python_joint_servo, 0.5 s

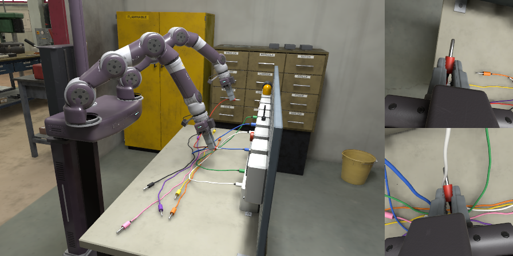R joints -34 51 0 98 -54 17 85, 510 53 99, 41 -1 -91, -2 -100 0, 13. L joints 40 46 3 76 23 39 -57, 527 511 206, 40 0 -92, -1 -100 0, 13. Torso joints 721. Base. Camera 712 -1048 591, -24 91 -35, 96 27 2
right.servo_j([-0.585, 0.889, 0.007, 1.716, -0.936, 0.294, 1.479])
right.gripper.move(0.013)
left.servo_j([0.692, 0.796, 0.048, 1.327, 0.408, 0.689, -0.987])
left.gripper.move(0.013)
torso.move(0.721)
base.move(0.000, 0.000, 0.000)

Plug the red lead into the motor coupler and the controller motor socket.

right.servo_j([-0.595, 0.876, 0.008, 1.728, -0.935, 0.302, 1.486])
right.gripper.move(0.000)
left.servo_j([0.704, 0.780, 0.053, 1.344, 0.423, 0.686, -1.009])
left.gripper.move(0.000)
base.move(0.080, -0.021, -0.001)
